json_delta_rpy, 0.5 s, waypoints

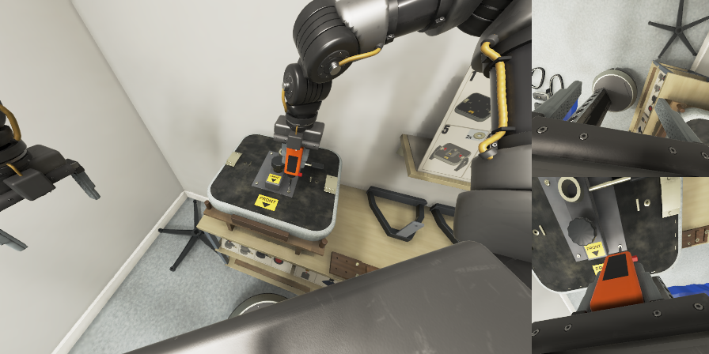R 449 -189 399, 0 0 -100, -57 -82 1, 42. L 377 314 452, -11 12 -99, 81 -56 -16, 110. Base. Head -15 50. Camera 123 -20 753, 62 -17 -76, -26 -97 0

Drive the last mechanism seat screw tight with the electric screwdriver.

{"right": {"position": {"x": 0.2, "y": 0.1, "z": -5.4}, "rotation": {"roll": 0.2, "pitch": 0.1, "yaw": 0.0}, "grip": 0.29}, "left": {"position": {"x": 1.2, "y": -0.3, "z": -0.1}, "rotation": {"roll": 0.0, "pitch": 0.1, "yaw": 0.0}}}
